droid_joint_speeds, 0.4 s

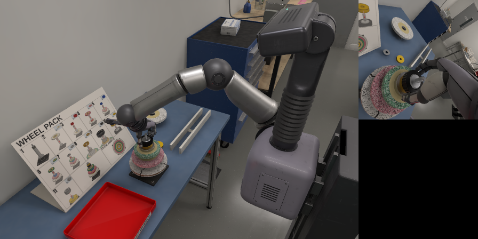R joints 136 -14 27 77 -41 -83 133, 511 -31 173, 0 0 -100, 2 -100 0, 59, tips 12 4 104, 20 75 105, 5 75 105, -8 34 55. Torso joints 725. Base. Camera 49 566 806, 38 -71 -59, -88 -47 0

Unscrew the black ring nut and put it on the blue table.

[0.01, 0.01, 0.00, 0.01, -0.01, 0.01, -0.01, 0.43, 0.003, 0.030, 0.000, 0.000, -0.016, 0.000, 0.000, -0.012, -0.002, 0.000, 0.000, -0.003, 0.000, 0.000, 0.000, 0.000]
